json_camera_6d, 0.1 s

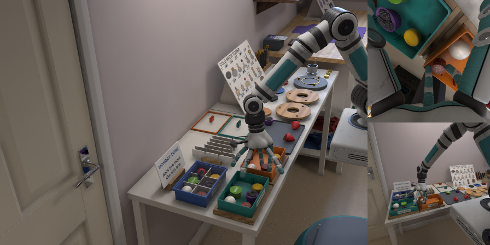R 300 174 1593, 18 96 22, 70 -28 65, 114, tips 0 -119 127, 112 -36 129, 30 41 147, -15 20 156, -112 -36 129. Base. Camera 988, -6 -88 -47
{"arm": {"position": [0.300, 0.174, 1.593], "rotation": [-0.689, -0.040, 0.723, 0.703, -0.279, 0.654], "gripper": 0.114, "thumb": [0.000, -0.119, 0.127], "index": [0.112, -0.036, 0.129], "middle": [0.030, 0.041, 0.147], "ring": [-0.015, 0.020, 0.156], "little": [-0.112, -0.036, 0.129]}, "base": [0.000, 0.000, 0.000]}

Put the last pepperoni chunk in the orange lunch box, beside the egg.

{"arm": {"position": [0.302, 0.191, 1.601], "rotation": [-0.689, -0.041, 0.723, 0.703, -0.278, 0.654], "gripper": 0.111, "thumb": [0.000, -0.119, 0.127], "index": [0.112, -0.036, 0.129], "middle": [0.027, 0.039, 0.147], "ring": [-0.012, 0.022, 0.155], "little": [-0.112, -0.036, 0.130]}, "base": [0.000, 0.000, 0.000]}
